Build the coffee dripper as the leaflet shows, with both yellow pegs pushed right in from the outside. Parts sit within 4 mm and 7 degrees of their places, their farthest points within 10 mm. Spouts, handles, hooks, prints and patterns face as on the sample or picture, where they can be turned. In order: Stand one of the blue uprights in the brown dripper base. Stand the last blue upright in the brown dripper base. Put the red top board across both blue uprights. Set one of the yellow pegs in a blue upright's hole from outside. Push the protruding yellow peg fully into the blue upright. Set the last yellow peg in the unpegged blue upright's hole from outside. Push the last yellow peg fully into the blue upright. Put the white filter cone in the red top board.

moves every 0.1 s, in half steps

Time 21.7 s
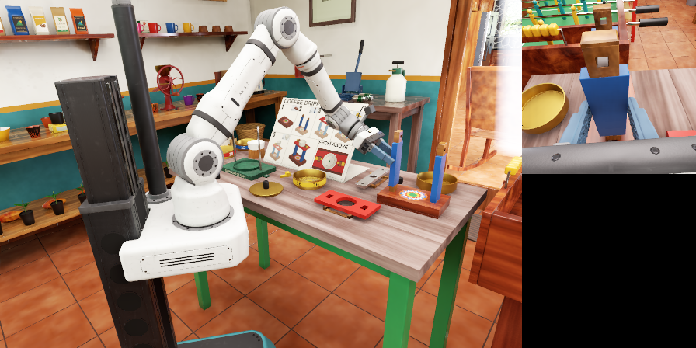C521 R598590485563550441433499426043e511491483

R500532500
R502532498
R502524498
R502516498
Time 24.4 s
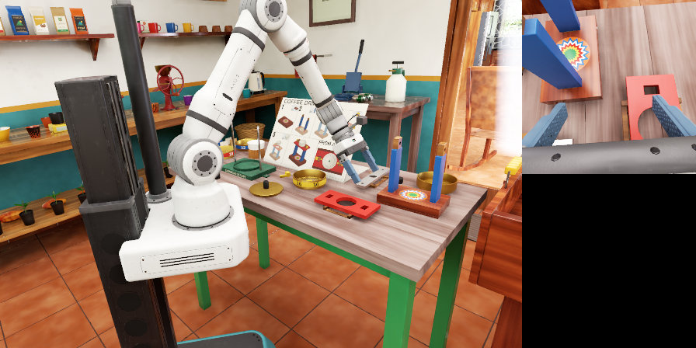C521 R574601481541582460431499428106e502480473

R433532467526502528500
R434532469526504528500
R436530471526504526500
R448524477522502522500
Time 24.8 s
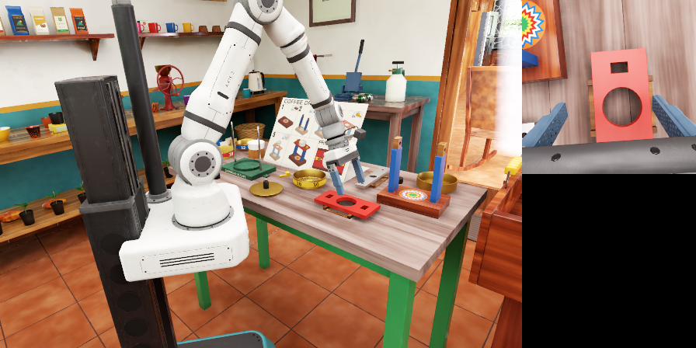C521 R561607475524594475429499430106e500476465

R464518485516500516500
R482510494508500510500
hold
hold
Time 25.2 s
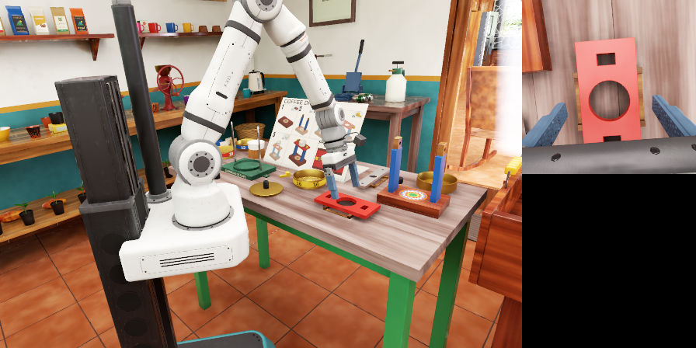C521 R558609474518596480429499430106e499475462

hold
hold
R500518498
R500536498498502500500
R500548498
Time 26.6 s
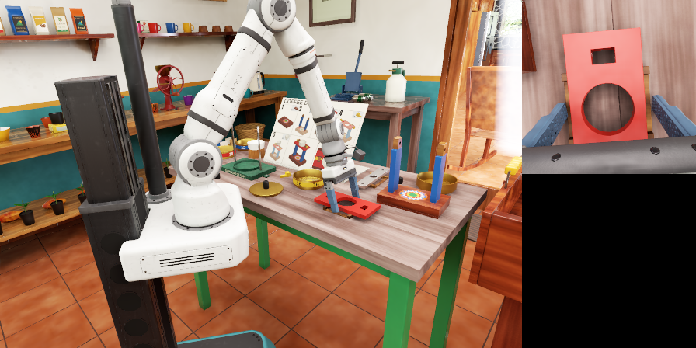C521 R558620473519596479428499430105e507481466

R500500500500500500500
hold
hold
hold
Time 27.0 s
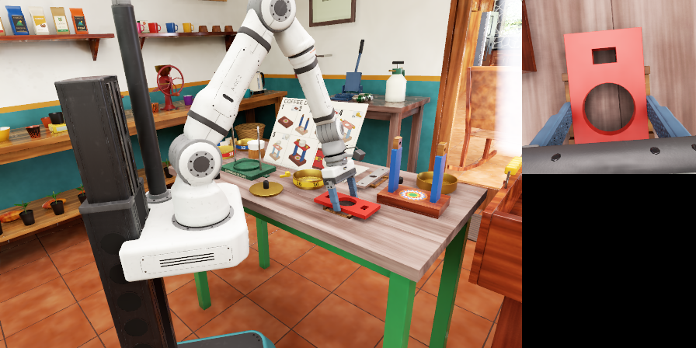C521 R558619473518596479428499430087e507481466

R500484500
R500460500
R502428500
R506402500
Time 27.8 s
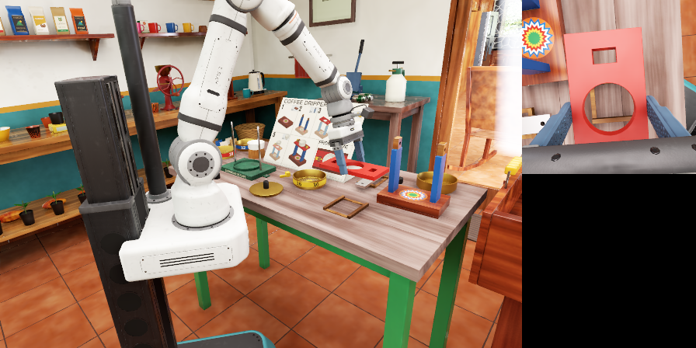C521 R563587473518596479428499430087e490470457

R550396501
R562404501500498500500
R576414499500498500500
R588426499
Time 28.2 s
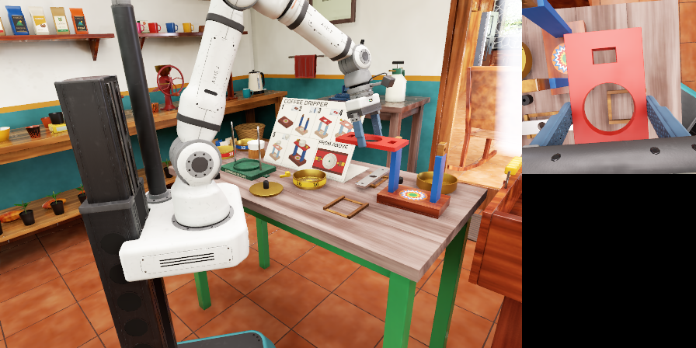C521 R577569473518596480430499429087e488469454

R598444502500498500500
R606460504500496498500
R610480504
R610500504498496498500
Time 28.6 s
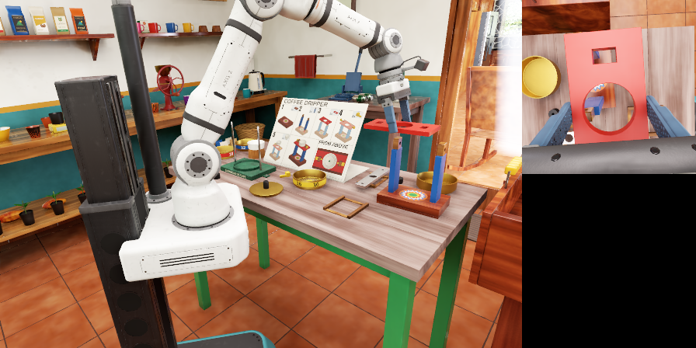C521 R598562474519596480431499428087e501475457

R594520503
R564534503500498500500
R532530500
R510516500
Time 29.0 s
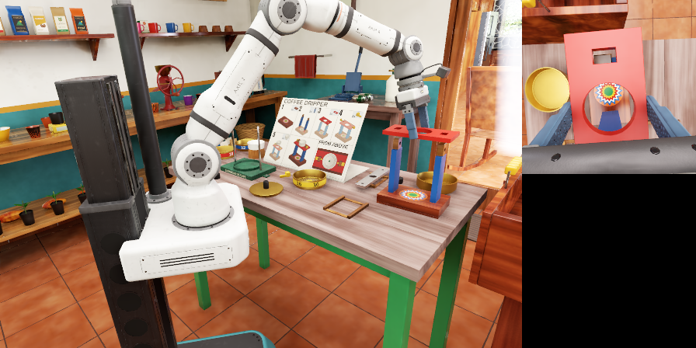C521 R610568474519596480432498427087e513483459

hold
hold
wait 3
R500502502
R500508502
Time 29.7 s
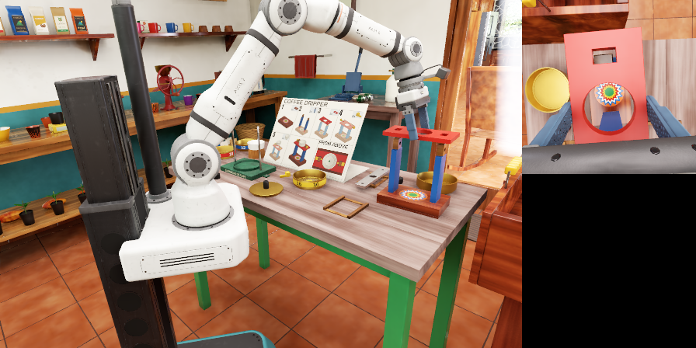C521 R610568474519596480432499427087e514483459

R500512504
R500512504500500498500
R500510502
R500510500
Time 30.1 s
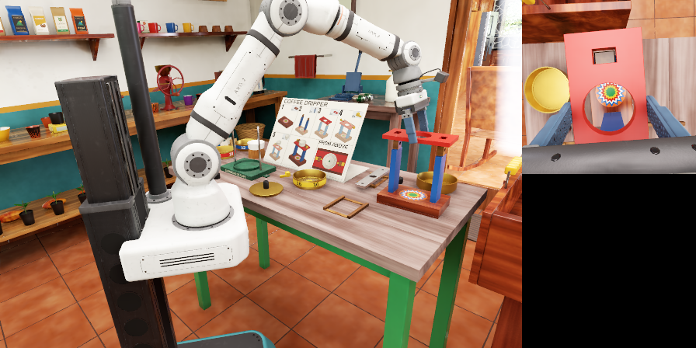C521 R610571475520596480432499427087e514484460

R500512500
R502512500
R500512500
R500510500
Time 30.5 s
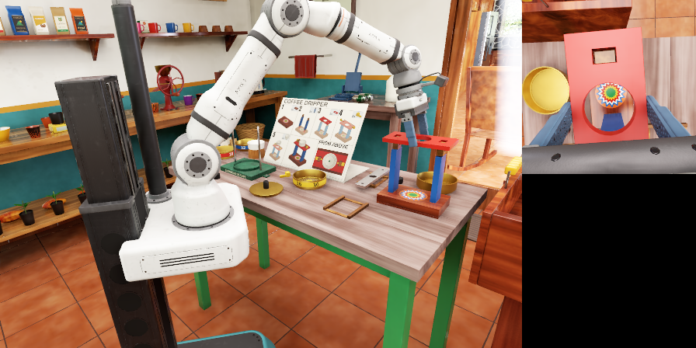C521 R610573475520596480432499427087e515484460

R500512498
R500512498
R500512498
R500510500
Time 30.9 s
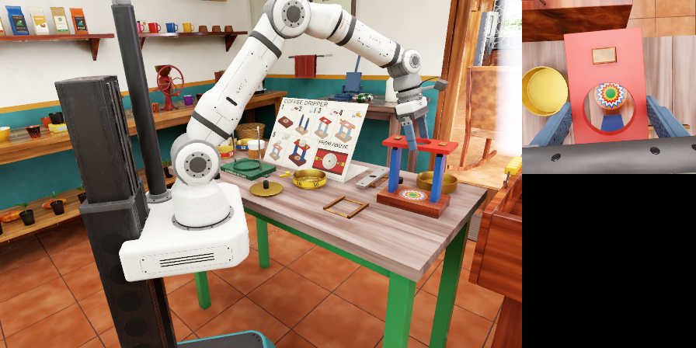C521 R610576475520596480432499427087e516485460

R500510500
R500512500
R500512500
R500512500
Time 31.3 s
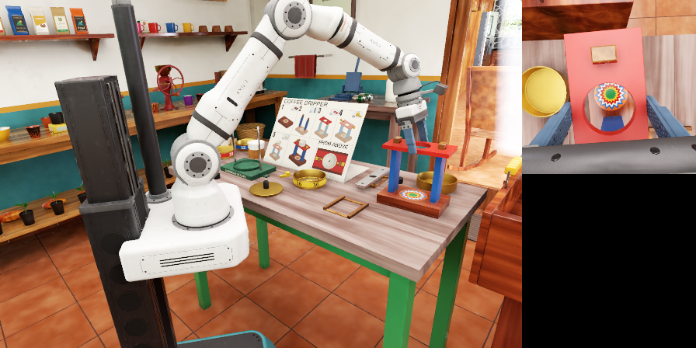C521 R610579475520596480432499427087e516486460

R500510500
R498510500
hold
R500502500
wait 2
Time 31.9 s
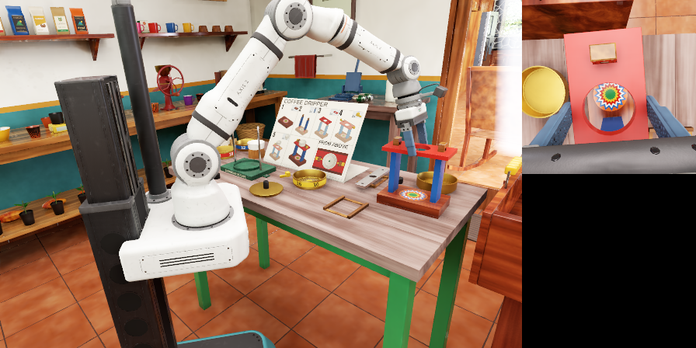C521 R610580475520596480432499427087e517486461

R500500500
hold
hold
hold
R500500500500500500515
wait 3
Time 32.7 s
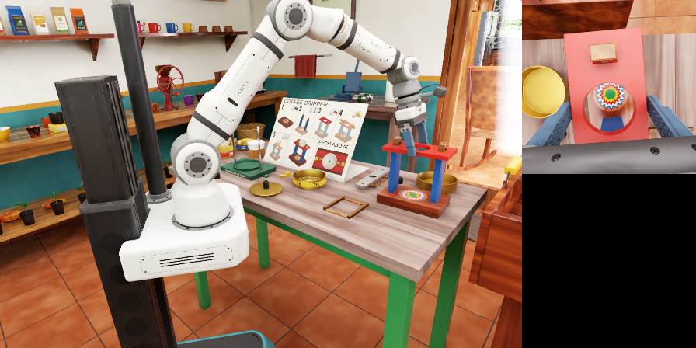C521 R610580475520596480432499427097e517486461

hold
hold
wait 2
R494474504500498500460
R486452512500494502460
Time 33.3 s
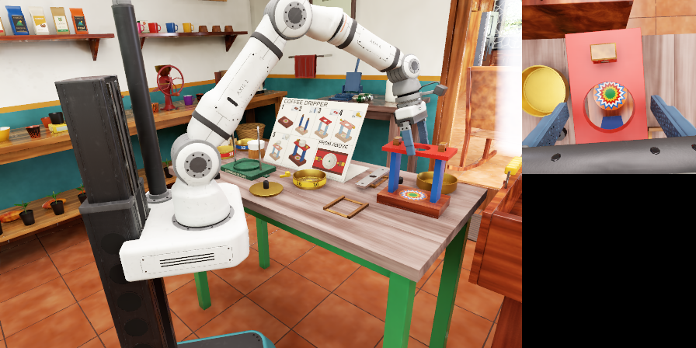C521 R610577475520596481433499426100e516486460

R459444533502484504460
R431456555502474508460
R413476571502470508460
R407494575502468510460
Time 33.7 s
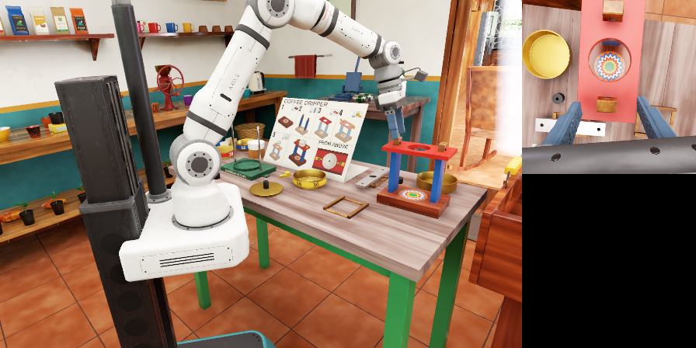C521 R596570486518597485446497416064e507479461

R409514575502468510462
R409522575502468510500
R409530573502468510500
R411532573502470510500
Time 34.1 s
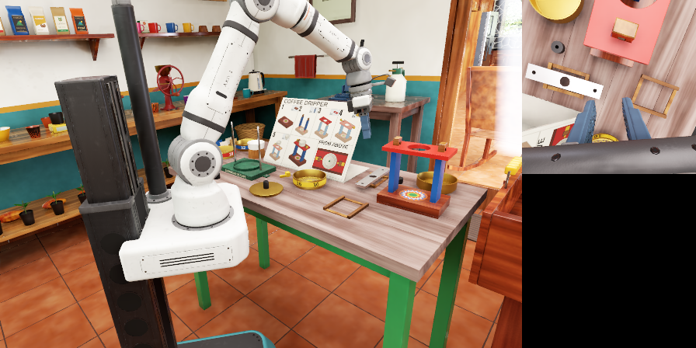C521 R578574501515598490467495406030e498475465

R413538571504470508500
R413540571504472508500
R413544569502472508500
R415548569502472510500
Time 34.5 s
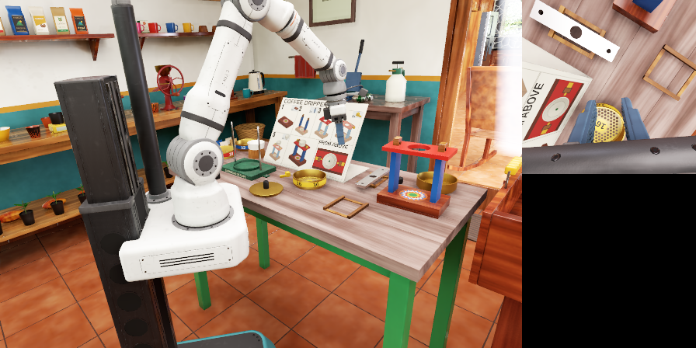C521 R561583515511599493486495401030e493474469

R415550569502472510500
R415550567504472508500
R415552567502472508500
R417554565502472508500
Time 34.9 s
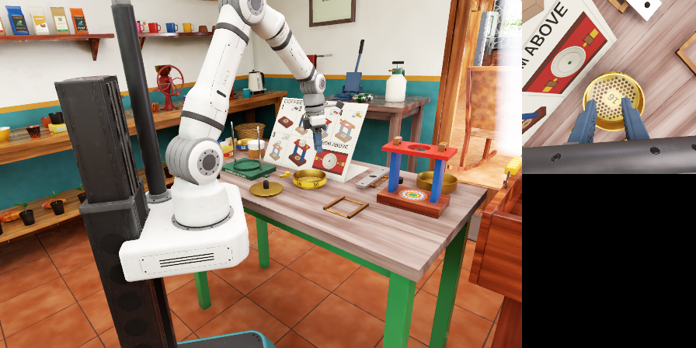C521 R544593529506600496506496400030e490476477

R417556565502474508500
R417556565504474508500
R417558563504474508500
R423556561502474508500
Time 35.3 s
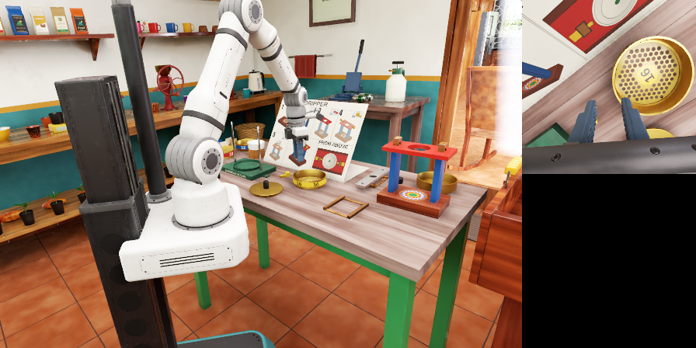C521 R527605541502600499524498403030e488479486

R435546549502478508500
R451534537502484506500
R474518520502490504500
hold
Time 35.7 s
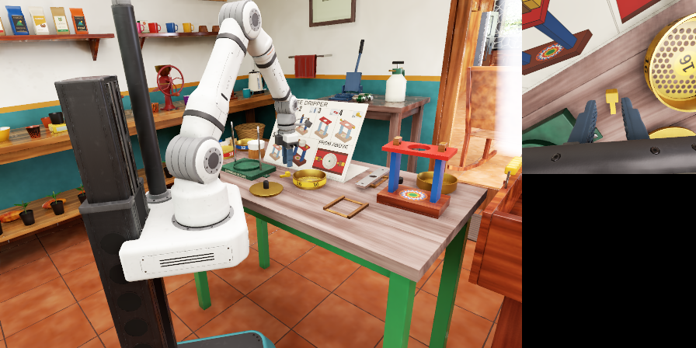C521 R519611548498600499534500406030e487483494

hold
hold
hold
R500520498
R502538496
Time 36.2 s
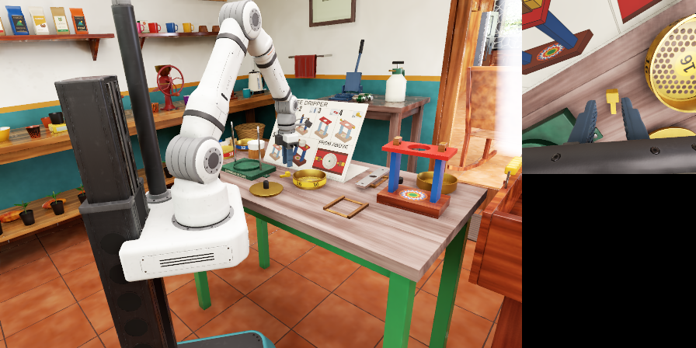C521 R519612548498600500534500406030e487484494

R502550494
R502544494500502498500
R500532496
R500520498
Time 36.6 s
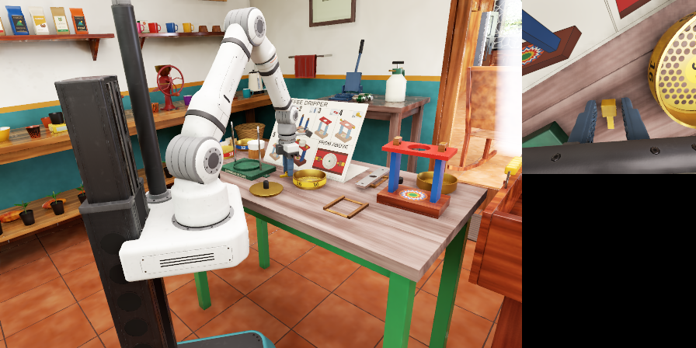C521 R519620547499600499533500406030e490488498

R500510500
hold
hold
hold
R500498500500500500477
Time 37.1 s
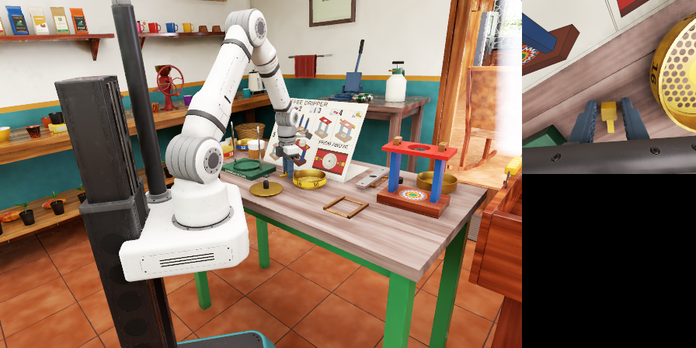C521 R519622547499600499533500406030e490488499

hold
hold
R500500500
hold
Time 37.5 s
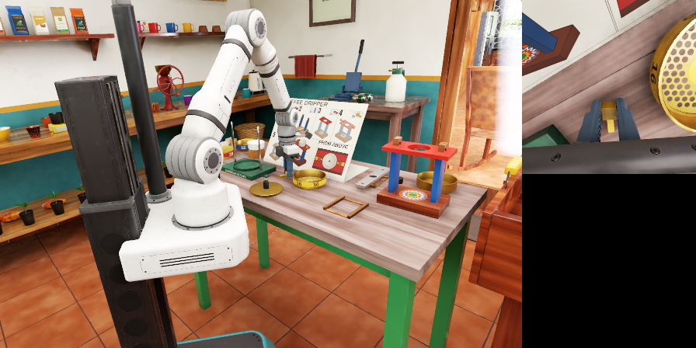C521 R519622547499600499533500406017e490488499

hold
R502486498
R506458494500502500500
R518430484500506500500
R538412471500512500500
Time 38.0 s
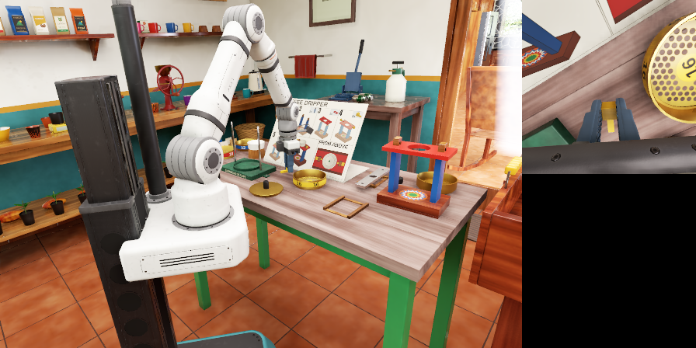C521 R521614545499600499532500405017e489485494

R557410457500516500500
R569414447500520500500
R573422441500522500500
R577428437498524500500
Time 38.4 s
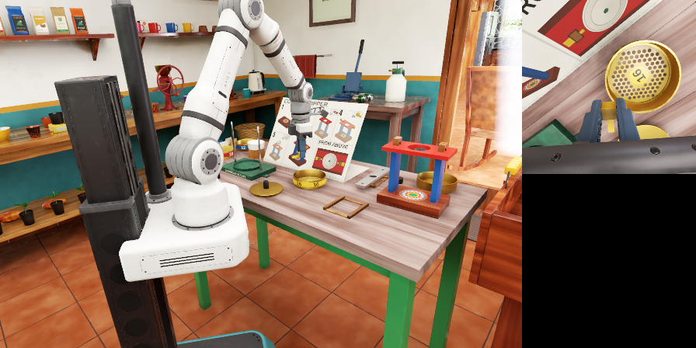C521 R533597536499600500519500402017e489477481

R579434435498524500500
R581440433498524500500
R583444433498524500500
R585446431500524498500
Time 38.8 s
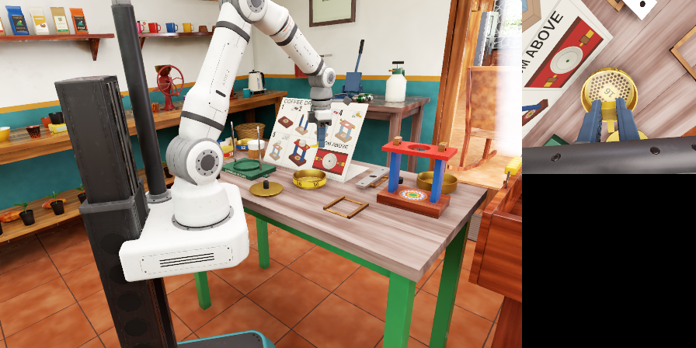C521 R549585523498600500502500400017e491474472

R585448429500522498500
R585452427498522500500
R587456429498524500500
R589460429498524500500
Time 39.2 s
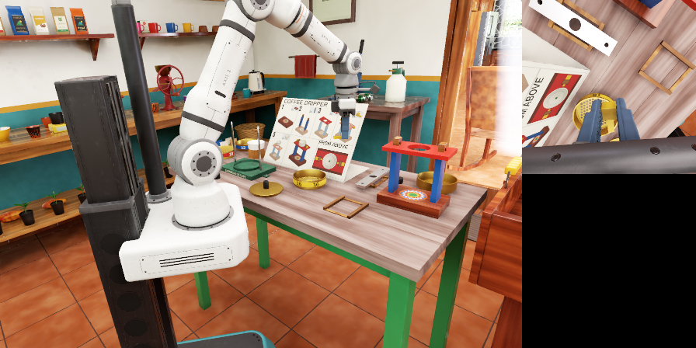C521 R567575508498600500486499401017e496474466

R587460427500524498500
R587462425500524498500
R589466423500524500500
R589470423498524500500
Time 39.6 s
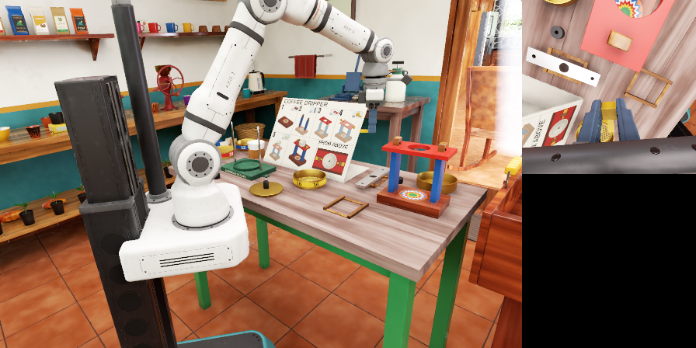C521 R584567493499600500470500405017e503477461

R589474423498524500500
R589478423498524498500
R591482421500524498500
R591488421500524500500
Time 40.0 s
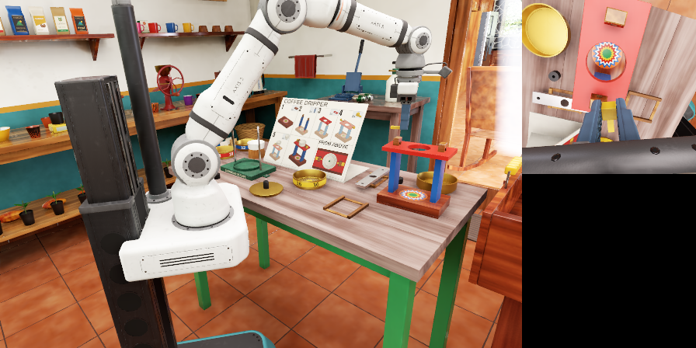C521 R602563478499600500454499411017e515483456

R591494421500526500500
R591504421498526500500
R589516423498524498500
R585534427500522498500
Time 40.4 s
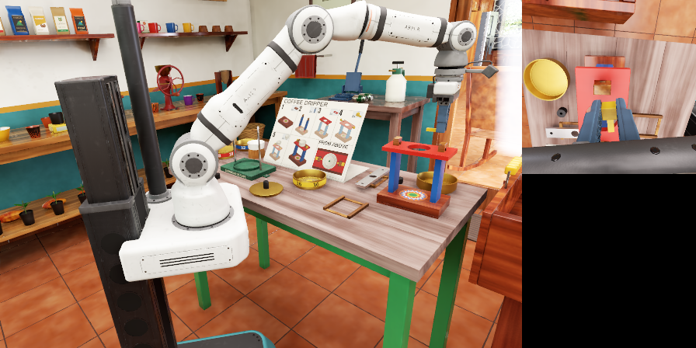C521 R620563462498600499440498420017e529496451

R567546441500520498500
R543554463500512500500
R520542482498506500500
R506522496
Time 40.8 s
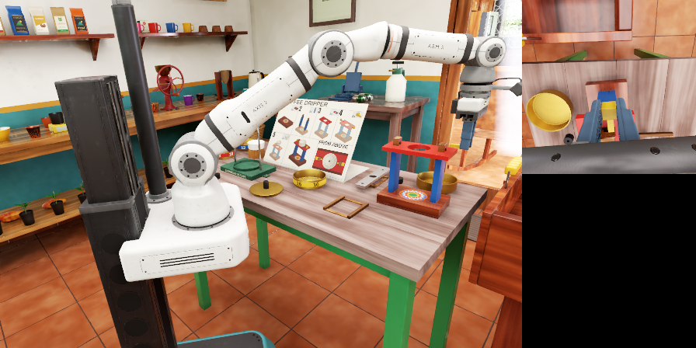C521 R630573453498600500432498426017e539507447

R502504500500500498500
R498500500
hold
hold
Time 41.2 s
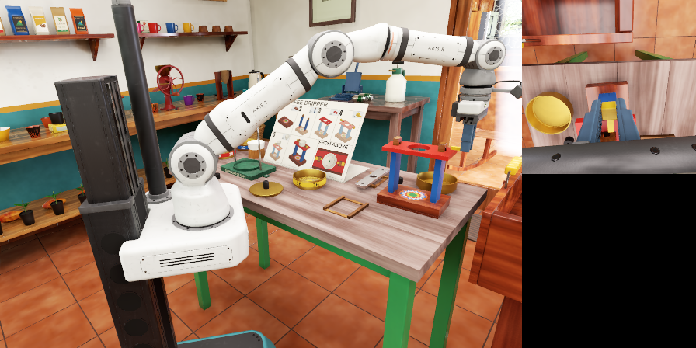C521 R630574453499600500432499426017e538507447

R500508512
R500514520
R498516520
R496510510
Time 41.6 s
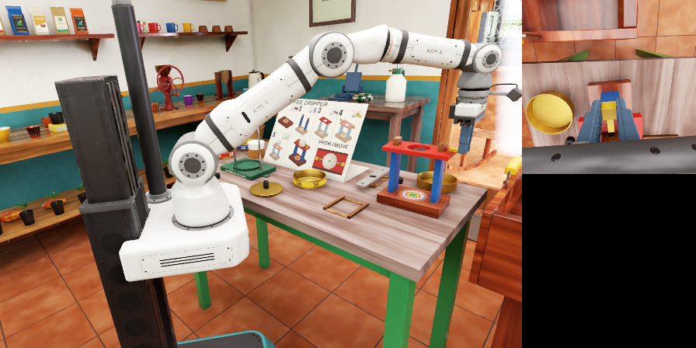C521 R630576456499600499432499426017e539507448

R496504504
hold
hold
hold
R498500502
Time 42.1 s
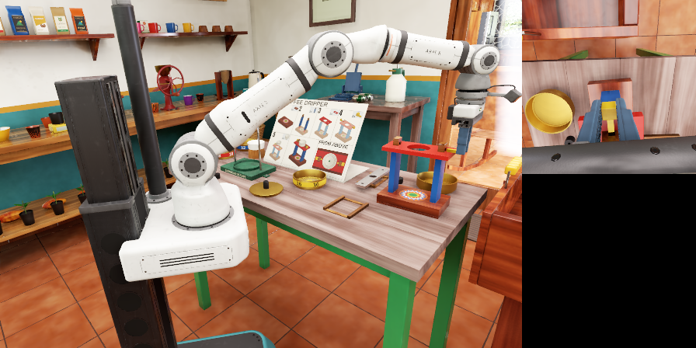C521 R630576457499600500432499426017e538507448

R496500504
R494500506
R492498508
R490498510
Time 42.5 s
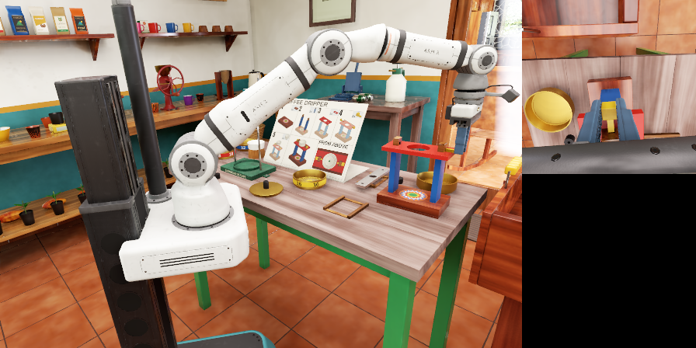C521 R629576458499600500432499426017e537506449

R488500510
R492500508
R496500504
hold
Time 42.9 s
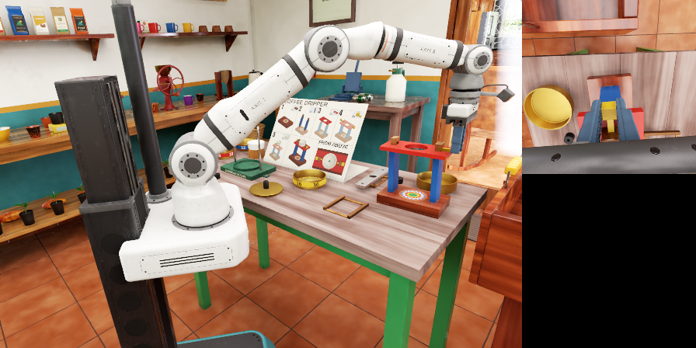C521 R628576459499600499432499426017e536504450

hold
R498500500500500500540
R498500500500500500540
R500500500500500500540
R500498500500500500540
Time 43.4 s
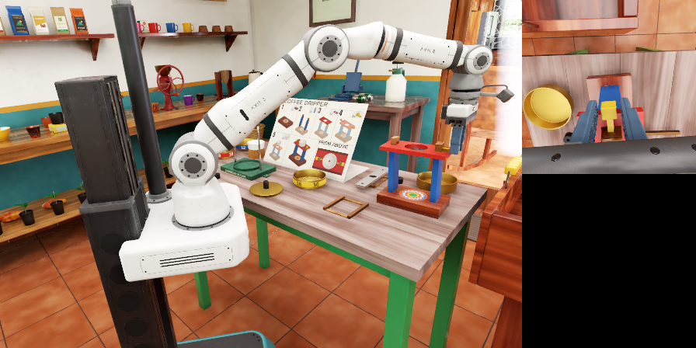C521 R627576459499600499432499426032e536504450

R500500500500500500540
R500500500500500500537
hold
hold
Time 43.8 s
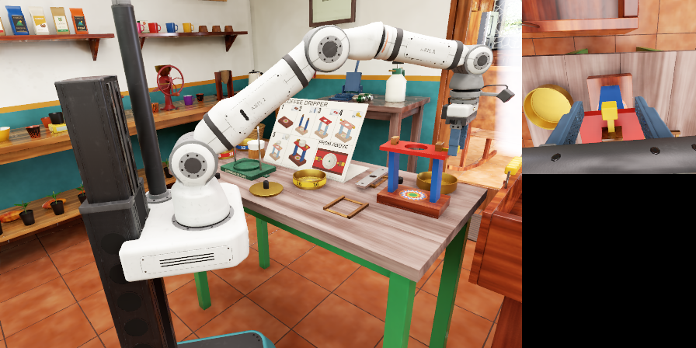C521 R628576459499600499432499426068e536504450

hold
hold
R496496504500514502500
R490492508498534502500
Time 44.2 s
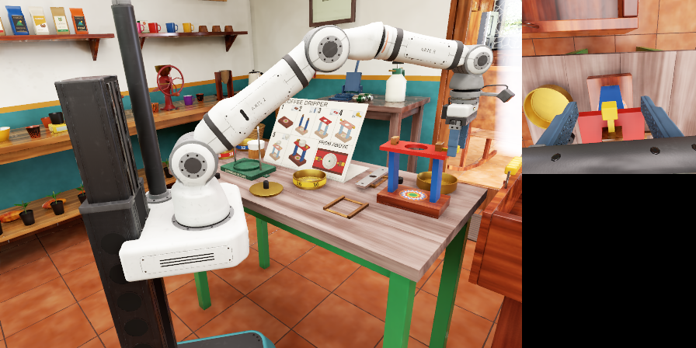C521 R627576459498600499430499428078e536504450

R484488514496562504500
R482484516496586506500
R484486514496602510500
R490492510498608510500
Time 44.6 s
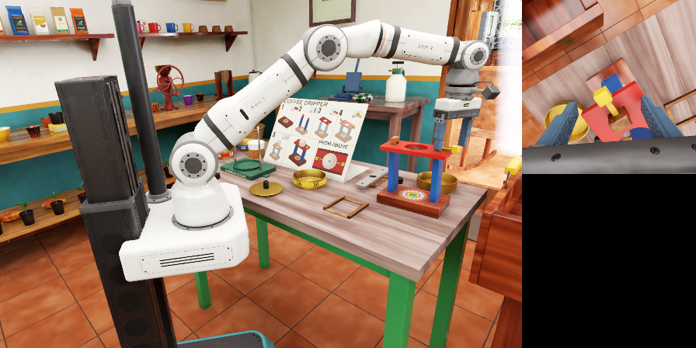C521 R624574462494600498404493474078e536504451

R494498506500610510500
R496500502502610510500
R498502498502600510500
R500502500504584508500
